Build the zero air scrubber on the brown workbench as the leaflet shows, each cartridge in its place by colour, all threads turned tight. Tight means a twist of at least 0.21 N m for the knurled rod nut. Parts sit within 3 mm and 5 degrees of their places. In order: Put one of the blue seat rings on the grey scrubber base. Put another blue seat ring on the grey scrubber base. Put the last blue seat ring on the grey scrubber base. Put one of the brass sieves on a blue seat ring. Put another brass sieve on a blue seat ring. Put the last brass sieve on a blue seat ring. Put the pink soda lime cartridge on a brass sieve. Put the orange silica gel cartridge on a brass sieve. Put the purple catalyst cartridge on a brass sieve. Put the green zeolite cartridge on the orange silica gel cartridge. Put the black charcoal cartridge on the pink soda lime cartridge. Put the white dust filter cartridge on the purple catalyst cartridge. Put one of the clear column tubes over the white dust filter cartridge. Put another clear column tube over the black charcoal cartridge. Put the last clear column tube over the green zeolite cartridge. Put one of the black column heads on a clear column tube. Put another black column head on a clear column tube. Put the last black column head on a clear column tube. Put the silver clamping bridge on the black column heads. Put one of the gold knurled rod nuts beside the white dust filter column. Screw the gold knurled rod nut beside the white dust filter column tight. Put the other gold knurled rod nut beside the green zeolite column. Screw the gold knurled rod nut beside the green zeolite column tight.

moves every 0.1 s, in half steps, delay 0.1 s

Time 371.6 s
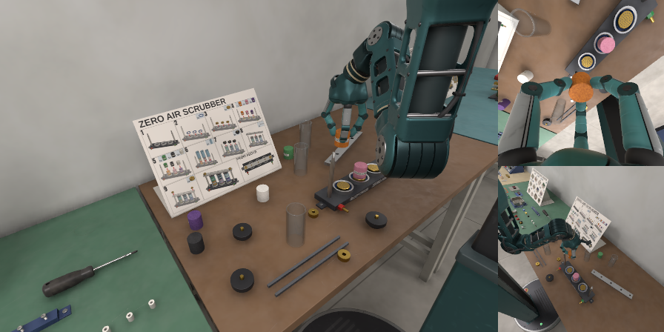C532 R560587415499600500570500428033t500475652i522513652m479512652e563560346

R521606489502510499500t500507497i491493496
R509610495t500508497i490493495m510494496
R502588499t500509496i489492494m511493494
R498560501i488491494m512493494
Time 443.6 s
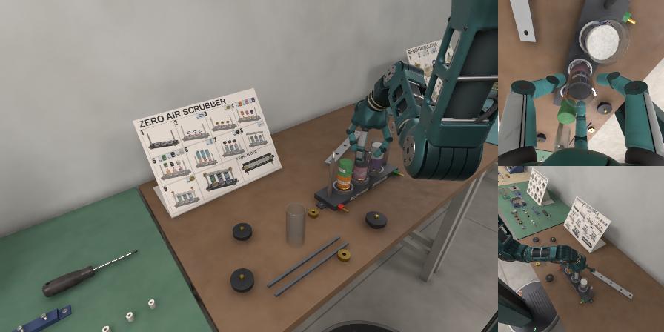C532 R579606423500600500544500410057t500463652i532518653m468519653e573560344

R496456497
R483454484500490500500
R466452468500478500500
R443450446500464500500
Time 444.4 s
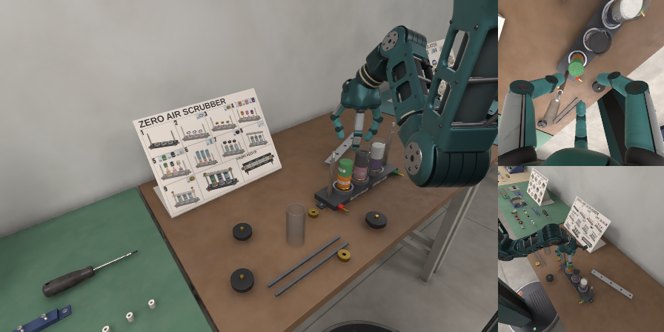C532 R563586409500600501573500432060t500462652i533519653m467519653e572560338

R431488436498444501500
R435500439498442501500
R437506443498442501500
R438514444498444501500
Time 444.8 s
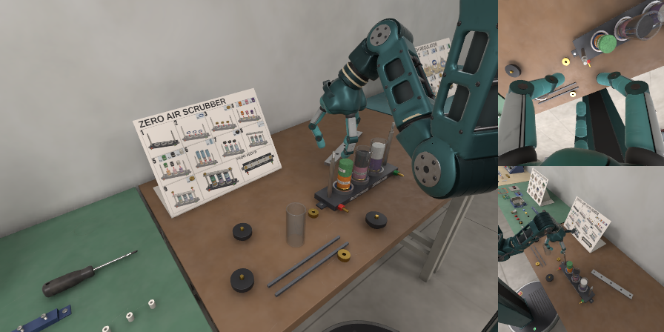C532 R548583394501600501595500469060t500462652i533519653m467519653e573560333

R440520445496444502500
R442526444496444502500
R443530446498444501500
R441534447499444503500
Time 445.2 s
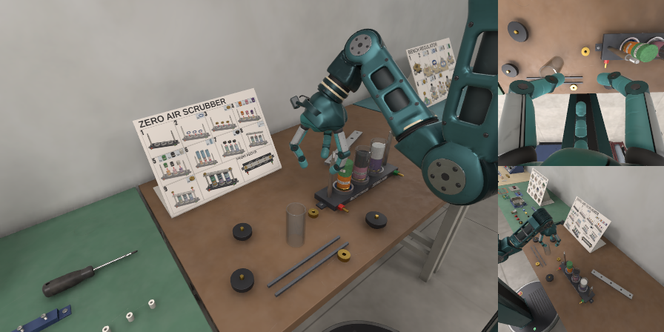C532 R535587382501600500599499511060t500462652i533519653m467519653e576560331

R442538449499446503500
R453540457498456501500
R466540468498468501500
R480538483499482503500
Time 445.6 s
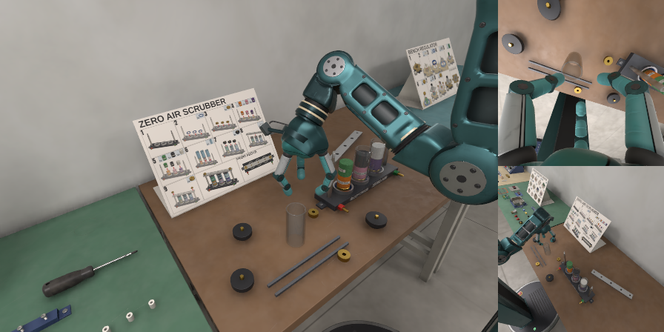C532 R524595371501600501588499548060t500462652i533519653m467519653e578560332

R495536494
R499522498
R500508500
hold
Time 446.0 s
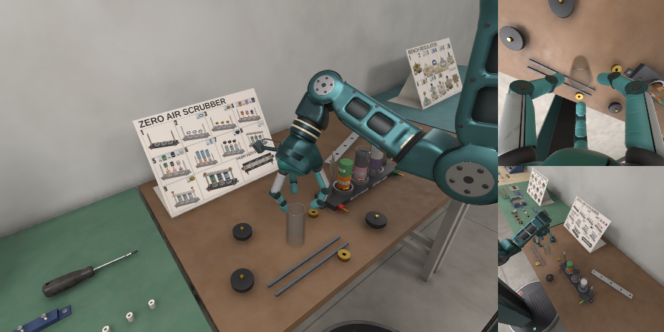C532 R521602369500600500584500555060t500462652i533519653m467519653e579560332

hold
hold
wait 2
R498512501
R496526502
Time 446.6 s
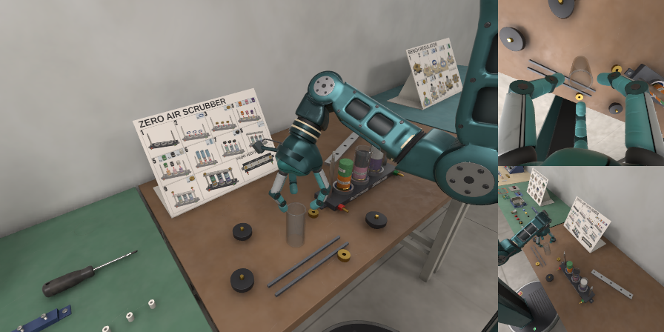C532 R521602369500600500584500555060t500462652i533519653m467519653e580560331

R497536499
R499538498
R500534500
R500526500
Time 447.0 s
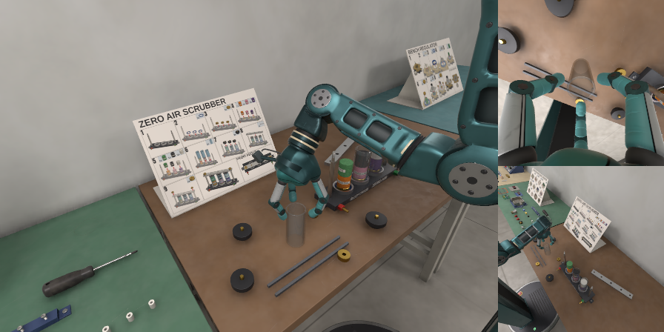C532 R521609369500600500584500555060t500462652i533519653m467519653e580560331

R500514500
hold
hold
Rt500502500i497498500m503498500
Rt500505500i495497500m505497500
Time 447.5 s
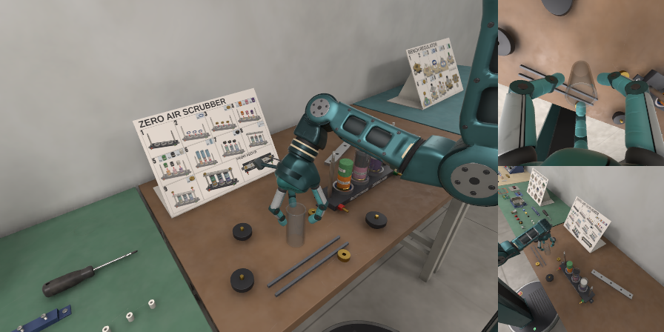C532 R521612369500600500584500555059t500462652i533519653m467519653e581560330

hold
Rt500504500i495497500m505497500
Rt500504500i495497500m505497500
Rt500504500i495497500m505497500
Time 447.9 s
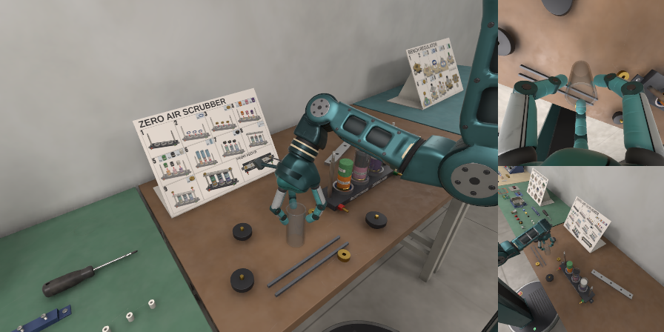C532 R521612369500600500584500555047t500467652i527516653m473516653e581560330

Rt500504501i500500499m500500499
Rt500502499i495497498m505497498
Rt500506498i490494496m510494496
Rt500510496i484491494m515491494
Rm515491494
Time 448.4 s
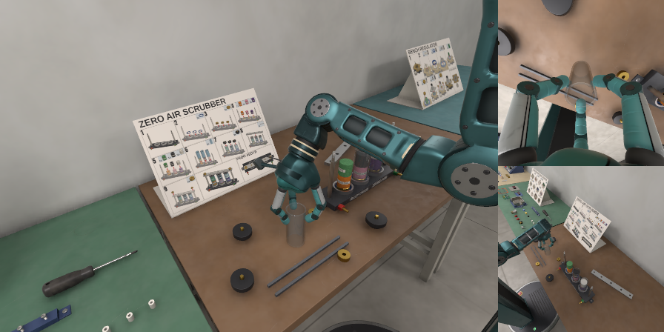C532 R521612369500600500584500555042t500470652i525515652m475515652e581560330

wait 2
R500488500
R499474503
R498466510500504500500
R498464521500512500500
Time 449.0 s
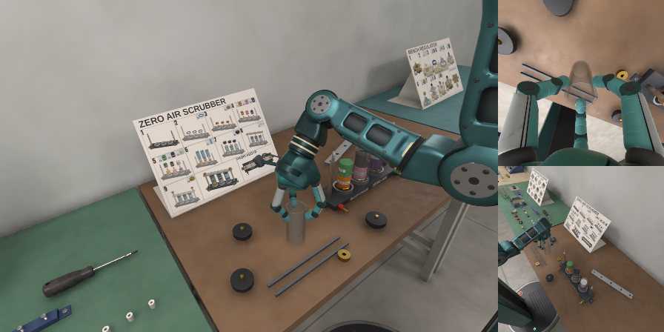C532 R521610369500600500584500555042t500470652i525515652m475515652e580560331

R493454539500522500500
R492448551499528498500
R492456545500524500500
R495466534500518500500
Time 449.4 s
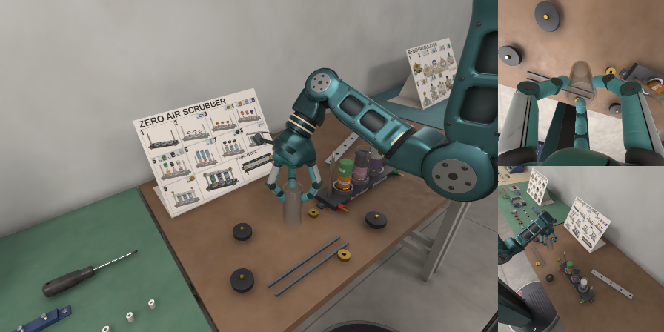C532 R520600377500600500591500542042t500470652i525515652m475515652e576560335

R497462538500520500500
R499450550500526500500
R503438568500536500500
R511432578500542500500
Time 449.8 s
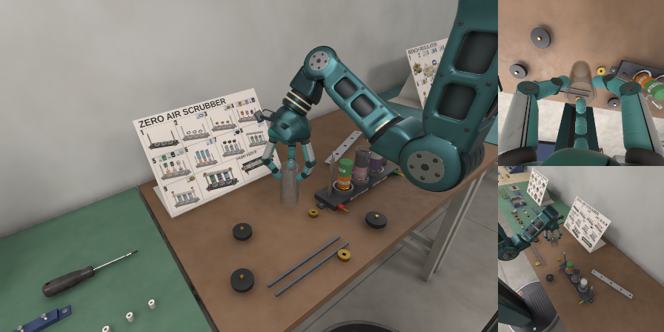C532 R519591386500600500597500526042t500470652i525515652m475515652e571560342

R513444565500536500500
R515462546501526497500
R516470537501522497500
R520470535502524499500
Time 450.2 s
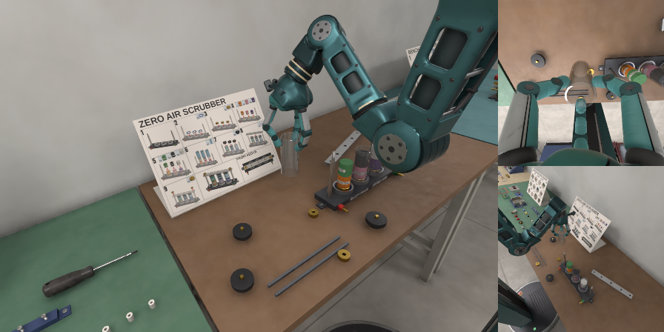C532 R522579400500600500600500499042t500470652i525515652m475515652e565559353

R536462544500534500500
R550456553500542500500
R550464544500538500500
R543478527502530499500
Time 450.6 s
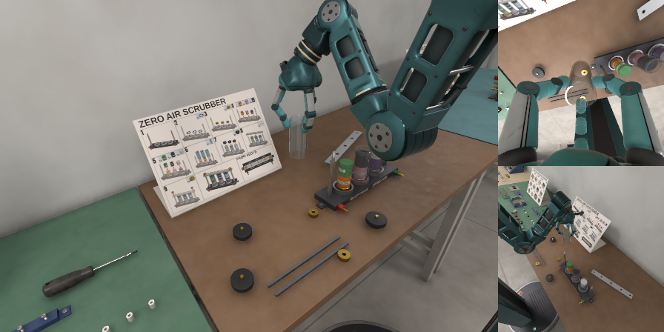C532 R529571410500600500597500474042t500470652i525515652m475515652e564558360

R535484516502526499500
R530488510501524497500
R541488510499534498500
R555488510500546500500
